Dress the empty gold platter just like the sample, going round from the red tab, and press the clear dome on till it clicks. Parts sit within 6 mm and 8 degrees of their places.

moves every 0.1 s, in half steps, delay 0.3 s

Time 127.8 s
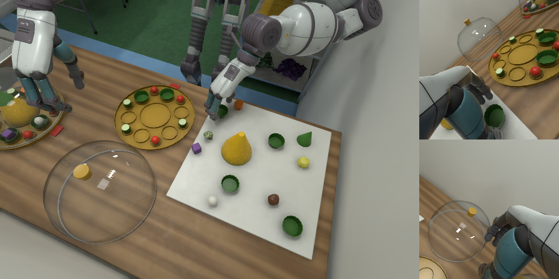C560 R419596332500600499474499403048t521524653i534592655m509592654e367582450 L512643363500600499564501577063t521484653i533400655m509400655e630607436

L500510500t500496500i500506500m500505500
L500506500t500496500i500506500m500505500
Lt500496500i500507500m500505500
Lt500499500i500502500m500501500
Lt500494499i500503499m500502499
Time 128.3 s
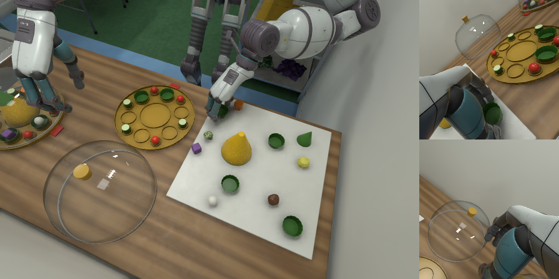C560 R419596332500600499474499403048t521524653i534592655m509592654e367582450 L511647363500600499564501577049t521478653i533409655m509409655e630608437

Lt501489498i500504498m500503498
Lt501487498i500506498m500505498
L500494500
L500482500t501488498i499507499m499506499
L485468498500502500500
L462454495500506500500m500505499
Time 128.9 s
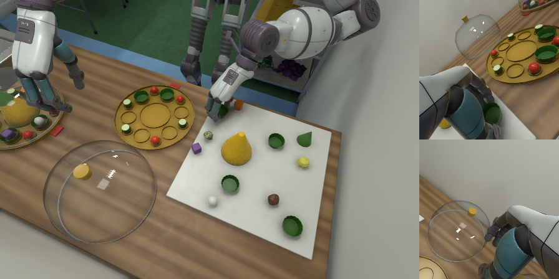C560 R419596332500600499474499403048t521524653i534592655m509592654e367582450 L511647363500600499564501577045t521476653i534411654m509411654e630608437

L430454493500512500500
L408462491500514500500
L393476490502516499500
L389482491500518500500
L389488491500518500500
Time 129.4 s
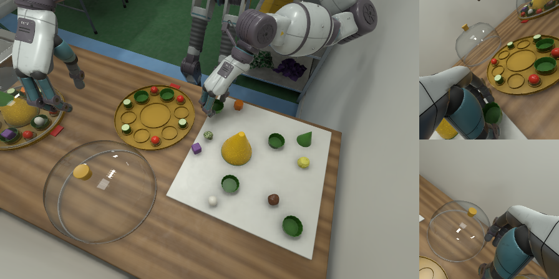C560 R419596333500600499474499403048t521524653i534592655m509592654e368582450 L505639363500600499567501574044t521476653i534411654m509412654e624610431

L389492491500518500500
L388494489500516500500
L386498490498516501500
L386502490498518501500
L388504489499518503500
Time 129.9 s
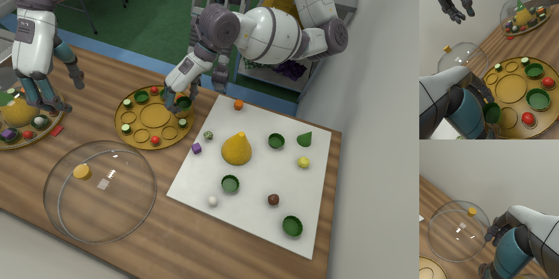C560 R419596332500600499474499403048t521524653i534592655m509592654e367582450 L477635360500600500577500563044t521476653i534411654m509412654e599618417

L389508491499518503500
L392514491499516503500
L400524490498514501500
L418534492500512500500
L443540495498510501500
